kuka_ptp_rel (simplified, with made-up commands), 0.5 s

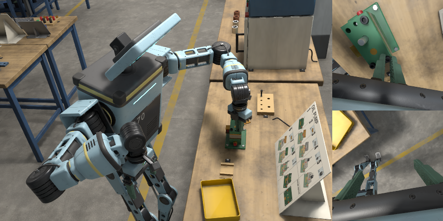R joints 119 74 -83 121 -72 108 -130, 340 -360 321, 0 0 -100, 0 -100 0, 110. L joints 97 55 -96 110 84 -82 125, 432 273 112, 1 0 -100, 93 -36 1, 12. Torso joints 502. Base. Camera 910 -942 1196, -48 65 -59, 85 52 -11

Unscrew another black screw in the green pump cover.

R: PTP_REL {A1 0.05, A2 -0.03, A3 0.03, A4 -0.01, A5 0.03, A6 0.03, A7 0.04}
L: PTP_REL {A1 -1.39, A2 -0.08, A3 1.90, A4 -0.23, A5 -0.40, A6 -1.16, A7 27.66}
L: GRIP(0.0)
